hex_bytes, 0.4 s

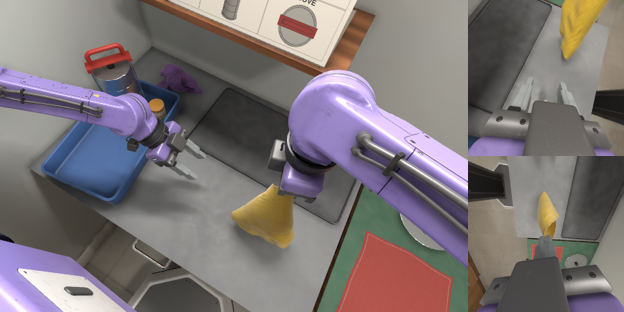R 109 434 163, 0 100 0, 26 0 97, 1. L -73 638 294, 61 77 -19, -30 0 -95, 50. Base. Camera 798, 4 89 45, 100 -4 0

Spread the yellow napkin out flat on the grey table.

81783576C80180C44FFFF800800800800800800771800800800
